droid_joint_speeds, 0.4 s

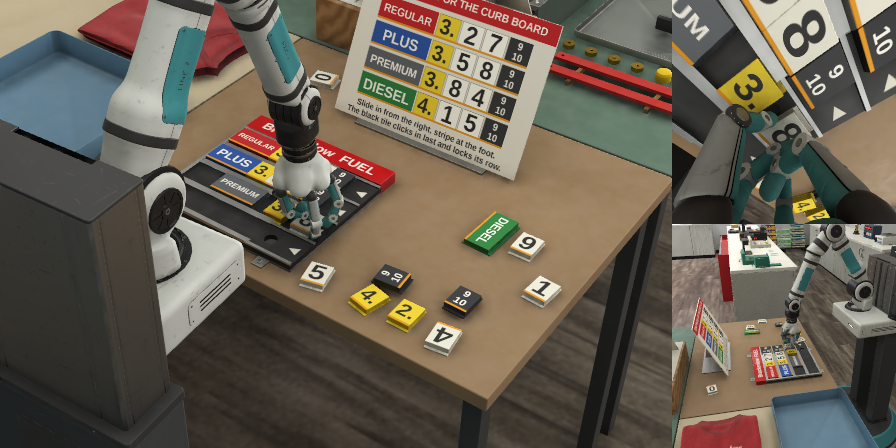R joints 2 24 133 -7 20 97, 451 -24 33, 6 -4 -100, -4 -100 4, 43, tips 0 -27 146, -20 7 93, 17 26 148, -18 25 148, 13 4 121. Torso joints 665. Base. Camera -823 -895 1280, 65 42 -63, 54 -84 0

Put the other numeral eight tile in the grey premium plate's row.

[-0.24, 0.06, -0.10, 0.04, 0.12, 0.19, 0.82, 0.000, -0.020, 0.014, 0.000, 0.000, 0.000, 0.008, 0.015, 0.006, -0.007, 0.016, 0.007, 0.000, 0.000, 0.000, 0.000, 0.000, 0.000, 0.000]
